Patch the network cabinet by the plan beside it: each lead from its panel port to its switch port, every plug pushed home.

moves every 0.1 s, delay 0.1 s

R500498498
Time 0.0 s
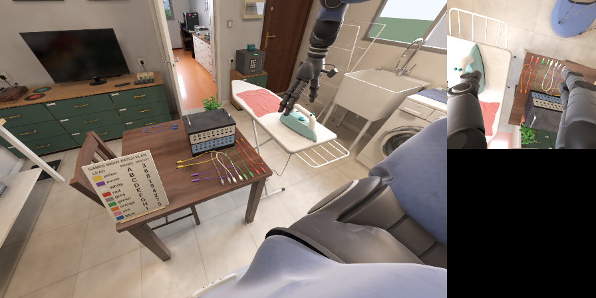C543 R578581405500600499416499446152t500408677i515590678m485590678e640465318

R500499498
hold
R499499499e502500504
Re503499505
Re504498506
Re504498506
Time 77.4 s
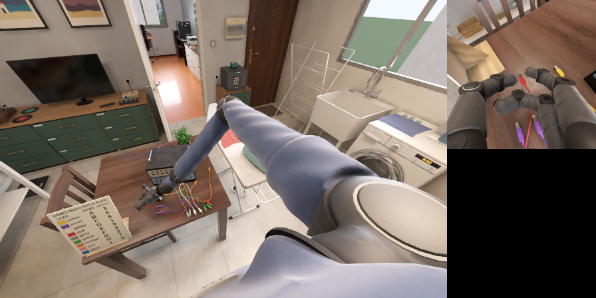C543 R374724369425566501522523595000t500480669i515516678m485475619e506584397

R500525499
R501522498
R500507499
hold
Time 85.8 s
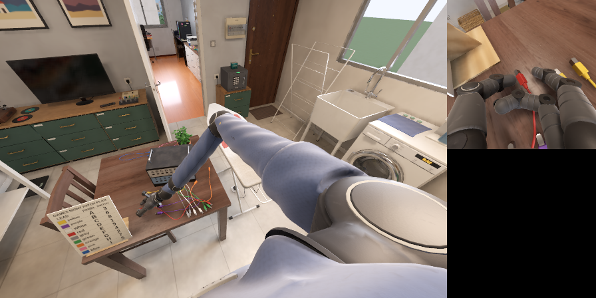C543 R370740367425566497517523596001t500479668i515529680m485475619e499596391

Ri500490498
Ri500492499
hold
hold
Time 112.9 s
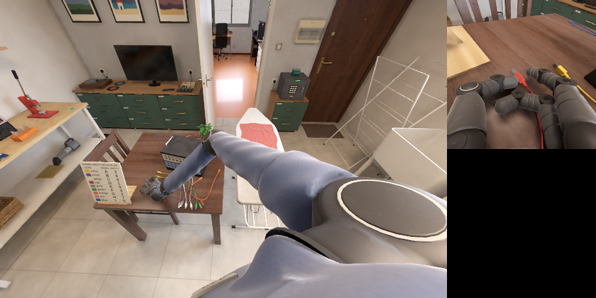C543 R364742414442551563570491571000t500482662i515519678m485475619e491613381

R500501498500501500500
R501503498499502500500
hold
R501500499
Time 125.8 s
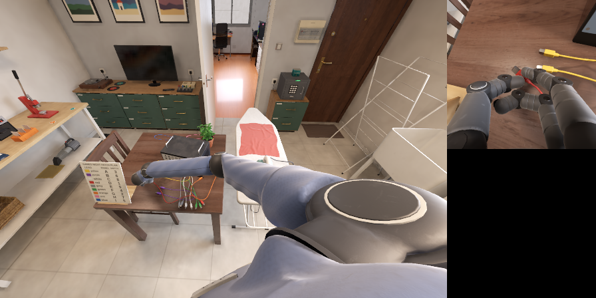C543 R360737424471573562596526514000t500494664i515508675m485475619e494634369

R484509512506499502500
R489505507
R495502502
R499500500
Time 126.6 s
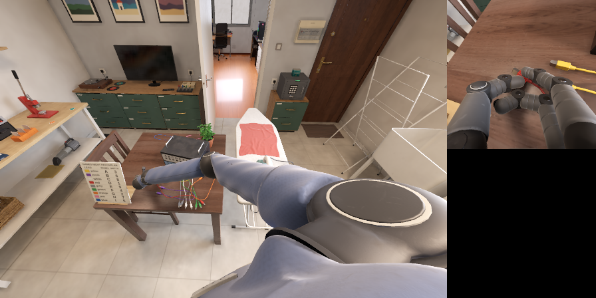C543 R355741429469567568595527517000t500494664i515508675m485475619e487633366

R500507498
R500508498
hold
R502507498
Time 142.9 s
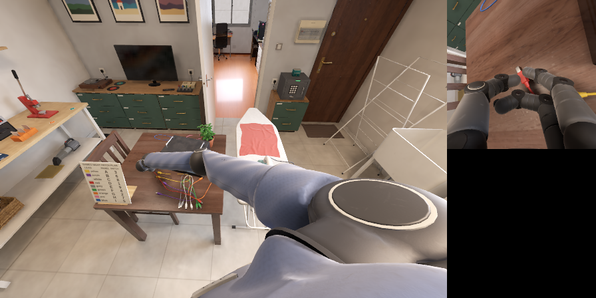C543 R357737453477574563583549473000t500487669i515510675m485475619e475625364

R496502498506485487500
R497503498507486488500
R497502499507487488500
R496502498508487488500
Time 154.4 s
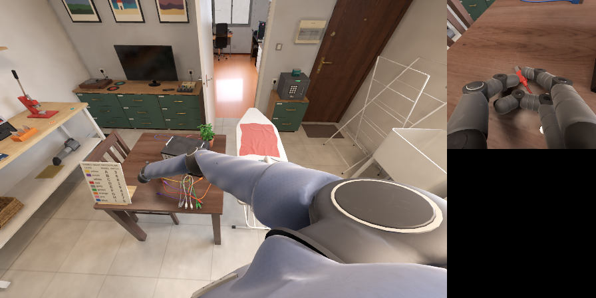C543 R357743447473562574596519520000t500485669i515509675m485475619e473624363

hold
R501498499
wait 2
R500498499
hold
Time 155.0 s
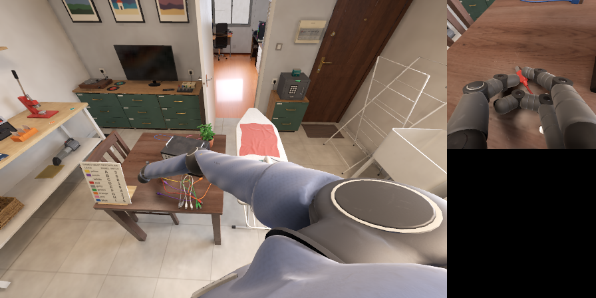C543 R357743447473562574596519520000t500485669i515509675m485475619e474624363

Rt500491500i500504500
Rt500486501i500513502
Rt500489499i500515504
Rt500492499i500515504
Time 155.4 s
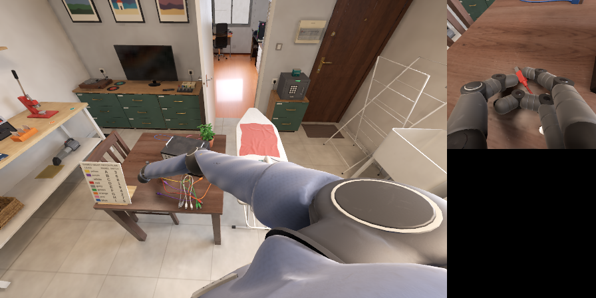C543 R357743448473562574596519520000t500476669i515515676m485475619e474624363

Rt500501500i500503502
Rt500504500i500497500
Ri500495499
Rt500503500
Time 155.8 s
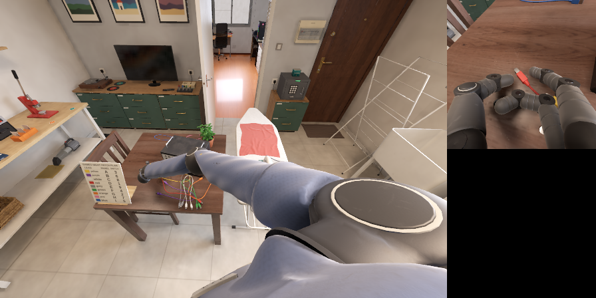C543 R357743448473562574596519520000t500476668i515521678m485475619e474624363

Ri500498500
hold
hold
R500494498
R500491498
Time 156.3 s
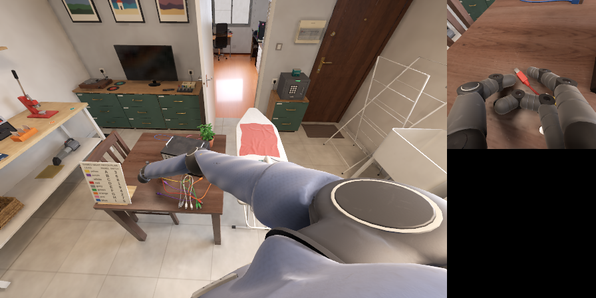C543 R357742447473562574596519520000t500478668i515519678m485475619e474624364

R500490499
R500493499
R500494499
R500495498
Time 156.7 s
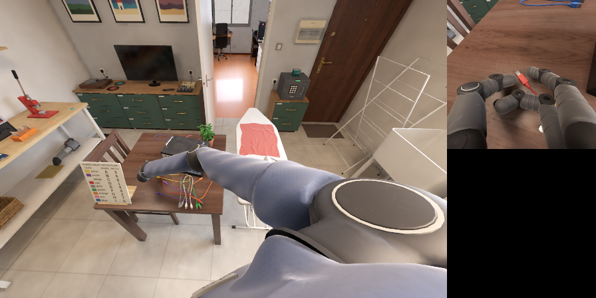C543 R357740448473562574596519520000t500478668i515519678m485475619e475622366

hold
hold
R500498499
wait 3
R501497499500494498500
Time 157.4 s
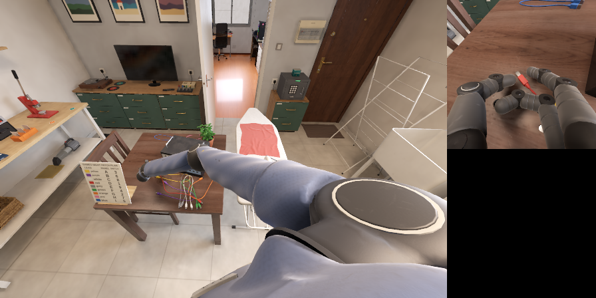C543 R357739447473562574596519520000t500478668i515519678m485475619e475622366

R502497499500489496500
R503501500500491497500
R502506498
R500506498
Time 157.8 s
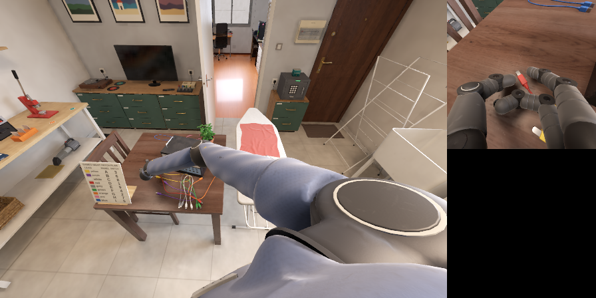C543 R357741447467563570594515530000t500478668i515519678m485475619e478620369

R500502498
R500500498
hold
hold
hold
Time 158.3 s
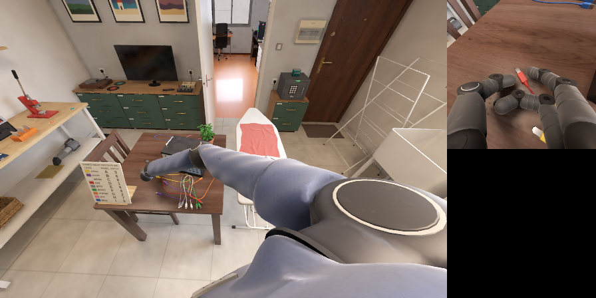C543 R357742447467563570594515530000t500478668i515519678m485475619e478621369

R501501499501501500500
R502503498501502500500
hold
hold
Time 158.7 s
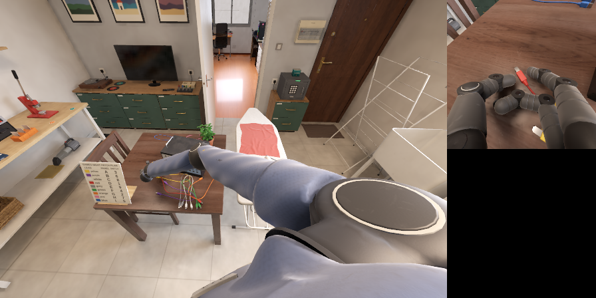C543 R358743447468563571595515529000t500478668i515519678m485475619e477622368

R500499499500500500500m500500501
hold
R500499499m500500502
R500500499m500501502
Rm500501501
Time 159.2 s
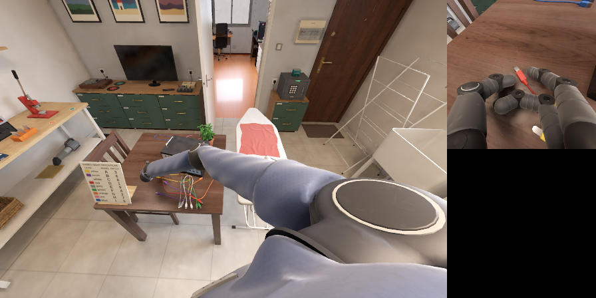C543 R358743447469563571595515529000t500478668i515519678m485474620e476622367

R501500499
Rm500502499
hold
Rt500501500m500501498
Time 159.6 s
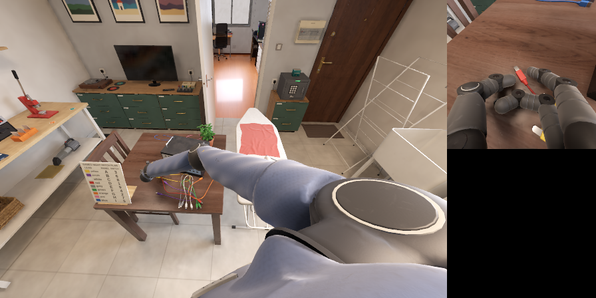C543 R358743447469563571595514529000t500478668i515519678m485475619e476622367

R500499499t500503497m500499499
R500500499t500502497m500499500
R500501499t500501497m500499501
Rt500501497m500499501
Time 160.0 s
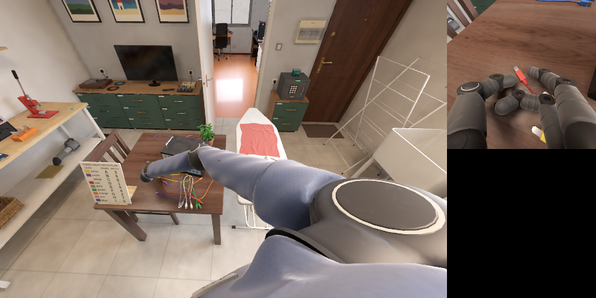C543 R358744447468563571595515529000t500480666i515519678m485475618e476622367

Rt500501497
Rt500501498
Rt500499502
Rt500498504
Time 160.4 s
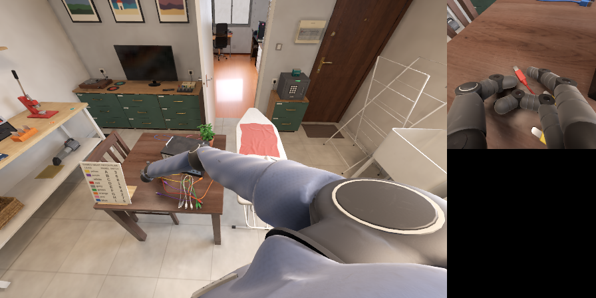C543 R358744447468563571595515529000t500481663i515518678m485475619e476623367

hold
R500500498t500499503
hold
Rt500499502
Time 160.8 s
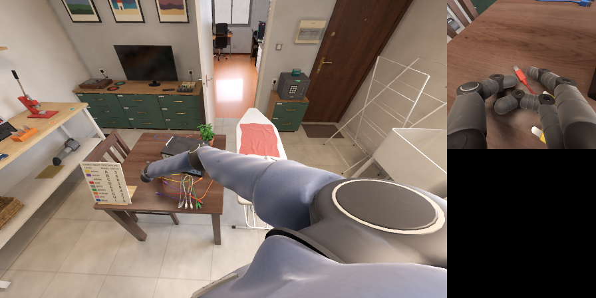C543 R358744447468563571595515529000t500480666i515518678m485475619e476623367

Rt500499501
Rt500498500
R500501499t500499500i500492500
Rt500509501i500482493
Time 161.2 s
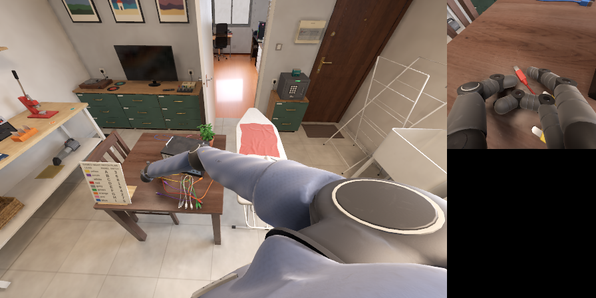C543 R358744448468563571595515529000t500480665i515517678m485474619e476623367

Rt500514500i500482493
Ri500485493
Ri500483491
R502503501
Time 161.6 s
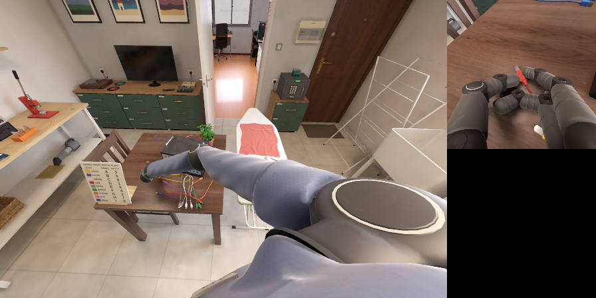C543 R357743447468563571594516529000t500485668i515509676m485474619e476622367

hold
hold
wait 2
R502499501499501500500
R502494502497501501500
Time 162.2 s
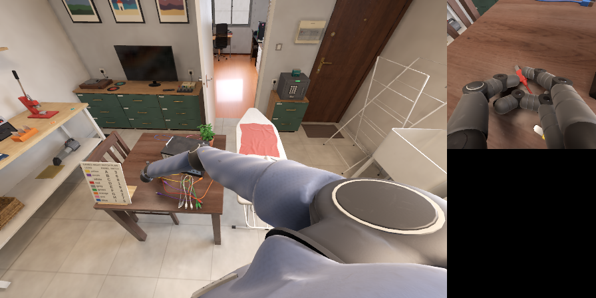C543 R357743447468563571594516529000t500485668i515509676m485474619e476622368

R501483502494500502500
R501472499492500504500
R505471487489505508500
R511477474486509511500e537502519
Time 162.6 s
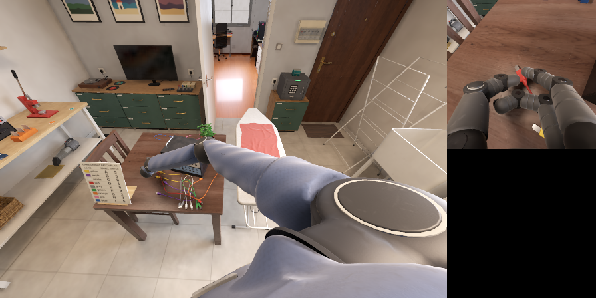C543 R359735445465569564594525523000t500486669i515509676m485474619e486617375

R516482468487511512500
R519485468489512512500
R519490469490515513500
R518493473491519514500
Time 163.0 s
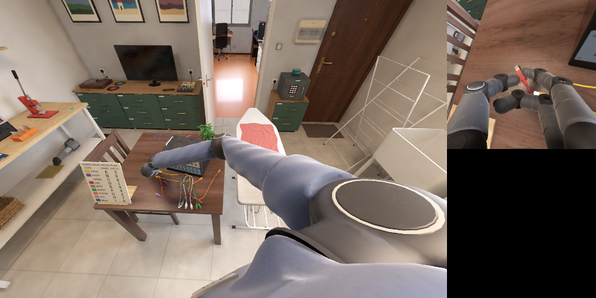C543 R366729433464573558590544500000t500486669i515509676m485474619e503621381

R519496474493522515500
R521496475495523516500
R523496475497523516500
R523496474498523516500
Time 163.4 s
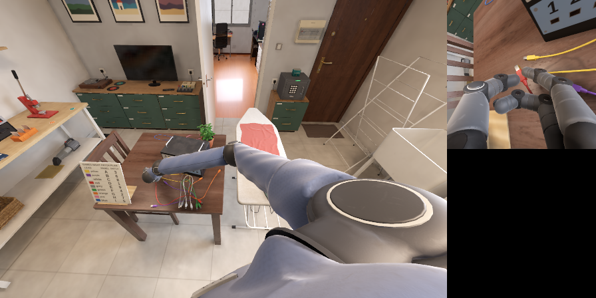C543 R375728423467571563573561469000t500486669i515509676m485474619e516632379

R523496474500523517500
R522497475501522517500
R521497476502520515500
R518498479503517512500
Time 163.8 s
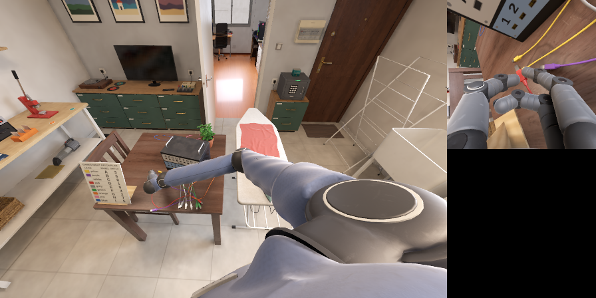C543 R384726413473564572544575450000t500486669i515509676m485474619e524638376

R512497485503513509500
R506498491502508505500
R503498495501504502500
hold
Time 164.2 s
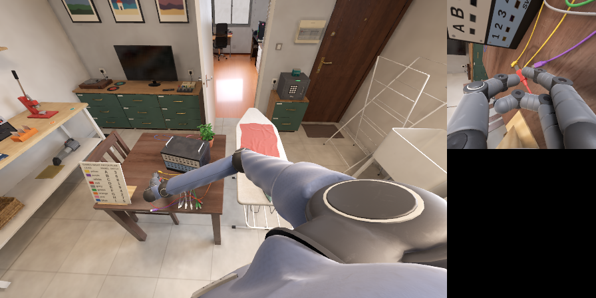C543 R388726409477560576530579447000t500486669i515509676m485474619e523637377

hold
hold
R500499498
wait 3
R501498503501500505500
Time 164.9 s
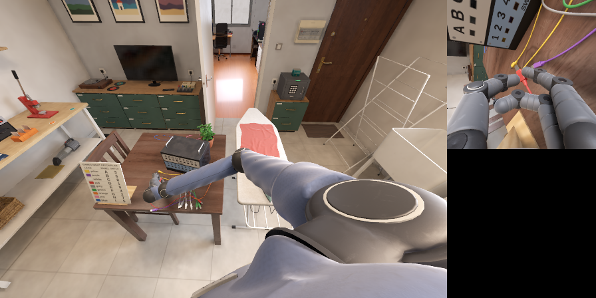C543 R389726409477560577530579447000t500486669i515509676m485474619e523637377

R501499507502499510500e505488509
R502499512504498515500e504481514
R503500513505497519500
R504500516505497521500
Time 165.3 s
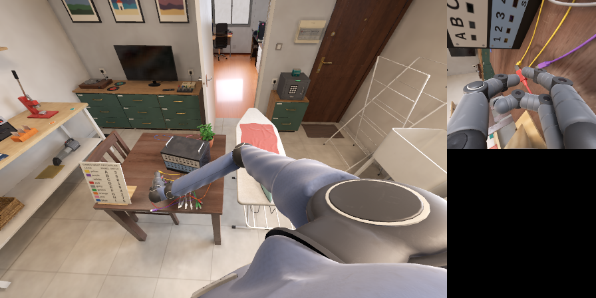C543 R389726414464550578514586451000t500486669i515509676m485474619e523630382

R504500516504497521500
R503501515504497521500
R503501514505497522500
R503501515505498522500
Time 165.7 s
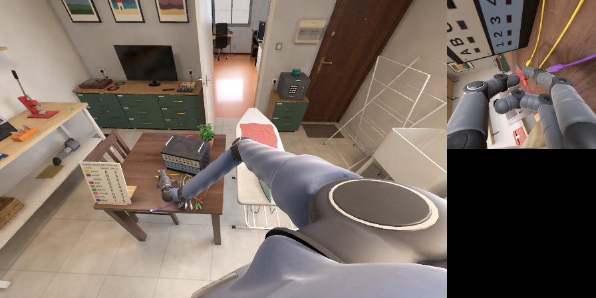C543 R390726421448533579488589455000t500486669i515509676m485474619e522627383

R503502515505498521500
R503503517505499520500
R503504519505499518500
R502504518505500516500
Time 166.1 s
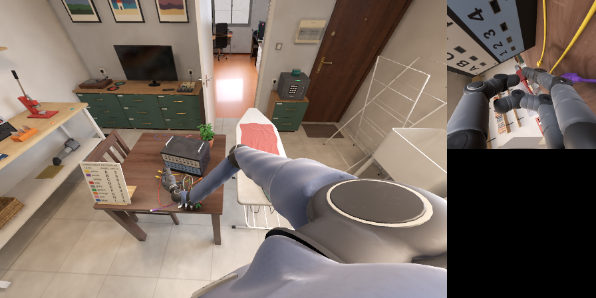C543 R391727429440512579464584460000t500486669i515509676m485474619e519636377

R503505516505501514500
R502504509503501510500
R501502505502500506500
R500499500500500500500
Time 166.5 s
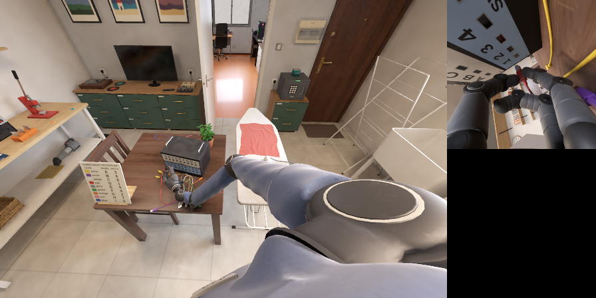C543 R391727434439501579454581464000t500486669i515509676m485474619e515642371

R499500500
hold
hold
hold
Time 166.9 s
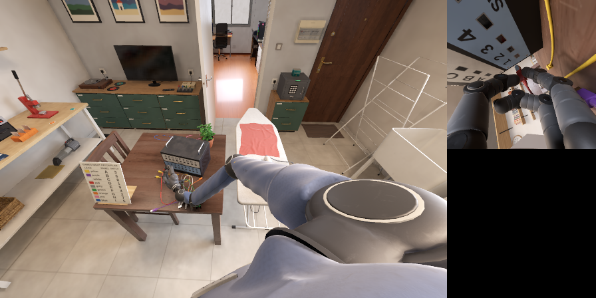C543 R391727434439501579454581463000t500486669i515509676m485474619e515642371

hold
hold
hold
hold
Re506509494
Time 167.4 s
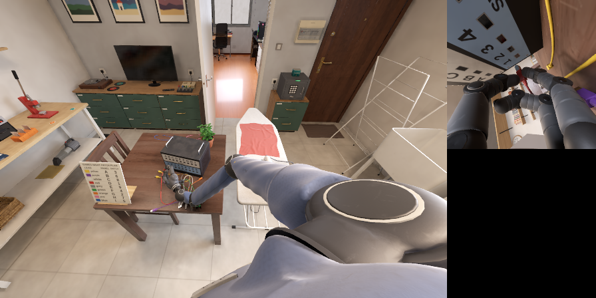C543 R391727434439501579454581463000t500486669i515509676m485474619e515642371

Re513516489
R500498499500500500500
hold
hold
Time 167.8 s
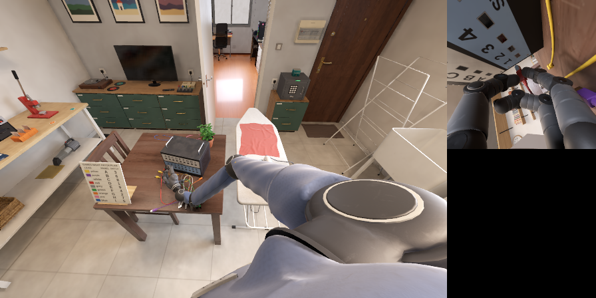C543 R391726434439501579453581463000t500486669i515509676m485474619e516642371

hold
hold
R499498499
hold
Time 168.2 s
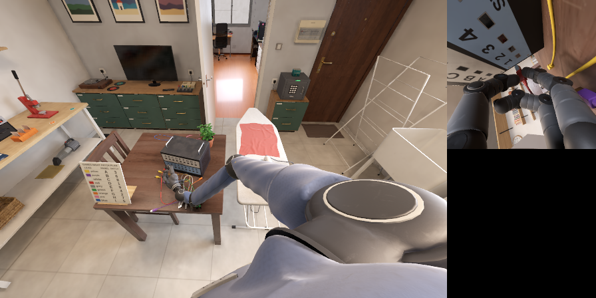C543 R391726434439501579453581463000t500486669i515509676m485474619e516642371

hold
hold
hold
hold
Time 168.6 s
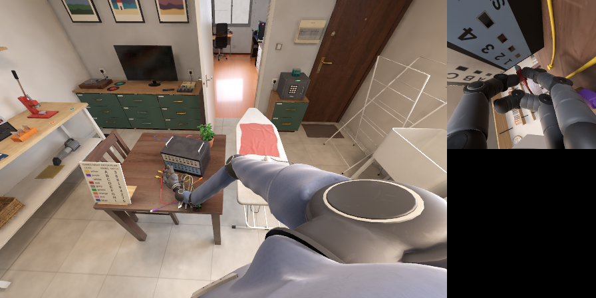C543 R391726434439501579453581463000t500486669i515509676m485474619e516642371

hold
hold
R501500500499503500500
R501502502498505501500
R501502502498506501500
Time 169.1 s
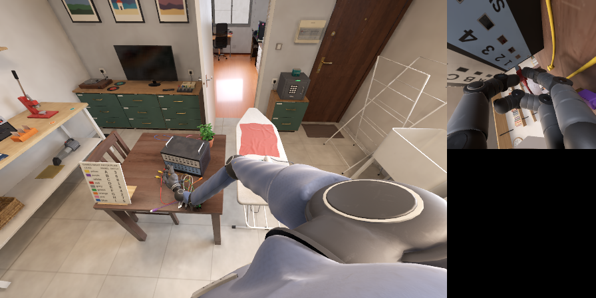C543 R391727435442502581452580464000t500486669i515509676m485474619e515643370

R501502502498507501500
R501503501498507501500
R501503500498506501500
R500499501500500500500
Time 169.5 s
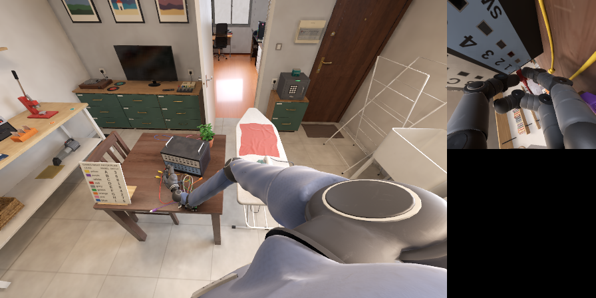C543 R392728436446502584449579465000t500486669i515509676m485474619e514645369

hold
hold
hold
hold
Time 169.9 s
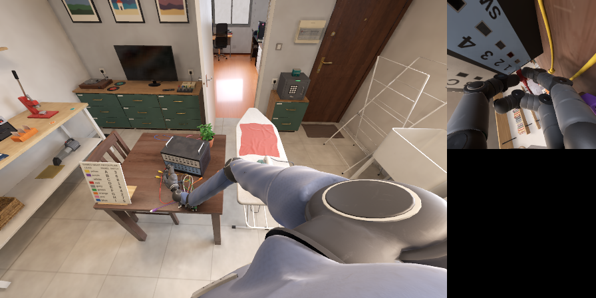C543 R392728437446503584449579465000t500486669i515509676m485474619e514645368

hold
R500490497
R499483495
R498480494
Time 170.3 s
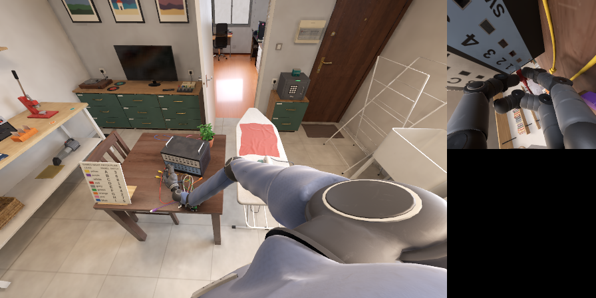C543 R392725436446503584449579465000t500486669i515509676m485474619e516643370

R498481494
R499487496
R499494498
hold
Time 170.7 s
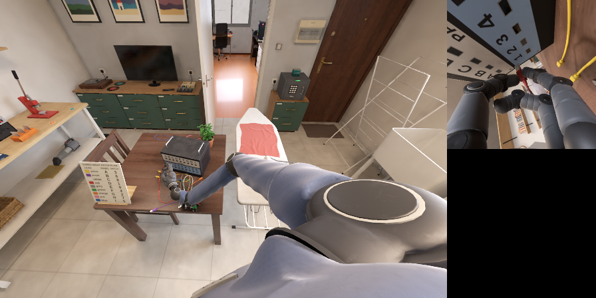C543 R391720435446503584449579465000t500486669i515509676m485474619e517641373

hold
hold
R500499498e504508494
Re511516489
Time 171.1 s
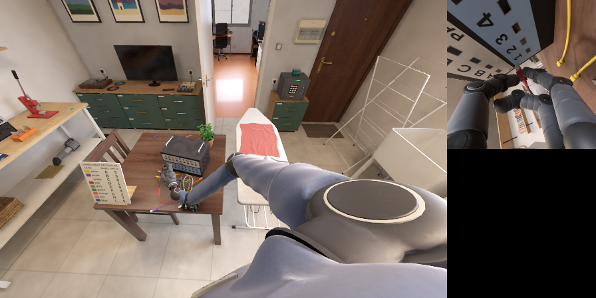C543 R391720434446503584449579465000t500486669i515509676m485474619e517642372

Re515521486
Re515522485
Re513521483
R501499499e512520482
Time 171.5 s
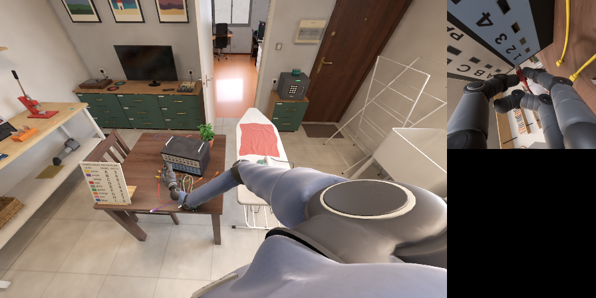C543 R391720434446503584449579465000t500486669i515509676m485474619e524650366

Re512520482
Re511521481
Re510520480
Re509519480
